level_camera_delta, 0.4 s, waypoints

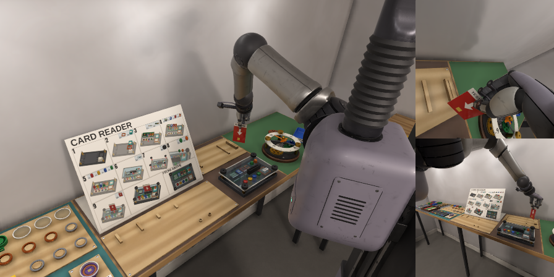R 174 584 1070, 1 100 2, 31 -2 95, 0, tips 13 34 104, 20 43 105, 5 43 105, -8 34 51. Base. Camera 724, 3 52 85, 100 -6 0

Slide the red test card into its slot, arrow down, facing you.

R520500430501435500500t501508497i499497498m500496498r500501497 B500500500
